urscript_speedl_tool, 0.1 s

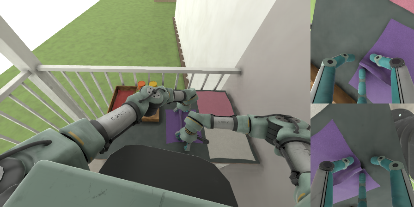R 175 690 254, 0 100 -2, -88 -1 -47, 48, tips 0 -32 146, 28 16 146, -28 16 146. L 182 685 496, 1 94 34, 86 17 -49, 41, tips 0 30 145, 25 -14 145, -24 -14 145. Base. Head 12 52. Camera 706, 0 79 62, 100 0 0

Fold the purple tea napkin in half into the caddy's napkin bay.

speedl(in_tool([-0.010, -0.002, 0.001, 0.00, 0.00, 0.00]), a=5) # right
rq_move(187) # right
set_thumb([0.000, 0.010, 0.004]) # right
set_index([0.000, 0.000, 0.000]) # right
set_middle([0.000, 0.000, 0.000]) # right
speedl(in_tool([-0.008, 0.003, 0.000, 0.00, 0.00, 0.00]), a=5) # left
rq_move(210) # left
set_thumb([0.000, 0.033, 0.021]) # left
set_index([0.050, -0.032, 0.029]) # left
set_middle([-0.046, -0.027, 0.028]) # left
set_base([0.000, 0.000, 0.00])
set_head([0.00, 0.00])
